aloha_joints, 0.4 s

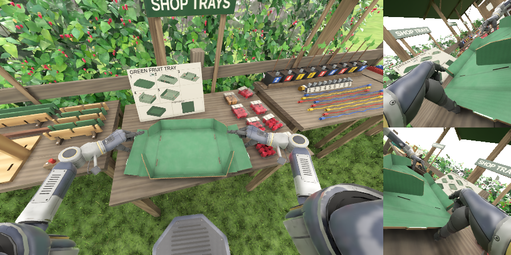R joints 85 35 -66 81 108 -79 -82, 467 -270 54, 35 55 -76, 40 65 65, 72, tips 15 -12 123, 15 105 123, 6 44 75, -10 40 66, -22 39 60. L joints 83 47 -87 83 124 -55 -85, 506 231 52, 38 -53 -76, -45 61 -65, 73, tips 15 13 123, 16 -106 124, 6 -44 75, -10 -40 66, -22 -39 60. Torso joints 521. Base. Head -6 49. Camera 111 -8 580, 66 -7 -75, -10 -100 0
[1.453, 0.829, -1.524, 1.444, 2.172, -0.953, -1.480, 0.76, 0.015, 0.013, 0.123, 0.016, -0.106, 0.124, 0.006, -0.044, 0.075, -0.010, -0.040, 0.066, -0.022, -0.039, 0.060, 1.479, 0.615, -1.160, 1.414, 1.890, -1.378, -1.428, 0.75, 0.015, -0.012, 0.123, 0.015, 0.105, 0.123, 0.006, 0.044, 0.075, -0.010, 0.040, 0.066, -0.022, 0.039, 0.060, 0.521, 0.000, 0.000, 0.000, -0.099, 0.849]

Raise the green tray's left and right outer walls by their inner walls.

[1.419, 0.795, -1.510, 1.434, 2.191, -0.995, -1.516, 0.64, 0.016, 0.011, 0.123, 0.016, -0.106, 0.124, 0.006, -0.043, 0.074, -0.010, -0.040, 0.066, -0.021, -0.039, 0.059, 1.487, 0.571, -1.187, 1.448, 1.896, -1.349, -1.432, 0.74, 0.015, -0.011, 0.123, 0.015, 0.105, 0.123, 0.006, 0.044, 0.075, -0.010, 0.040, 0.067, -0.021, 0.039, 0.060, 0.521, 0.000, 0.000, 0.000, -0.101, 0.848]
